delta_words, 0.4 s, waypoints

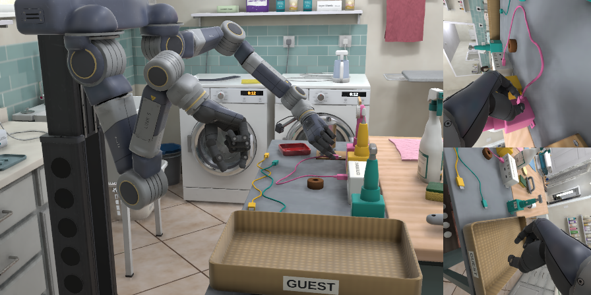R 15 324 1040, 18 90 -39, 90 1 43, 16, tips 15 25 124, 15 69 125, 6 43 74, -10 40 66, -22 39 60. L 339 473 1589, 69 71 -16, 24 -1 97, 2, tips 15 -35 124, 16 -60 125, 7 -45 63, -10 -43 56, -22 -42 51. Base. Camera 517, -1 27 96, 100 2 0

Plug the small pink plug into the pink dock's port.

R right 0 tipaway 0 close 1t500501500i500500500m500500500r500500499l500500500 L right 9 down 1 near 2 tipaway 0 close 2t501489496i501510496r500501500l501501500 B499500500
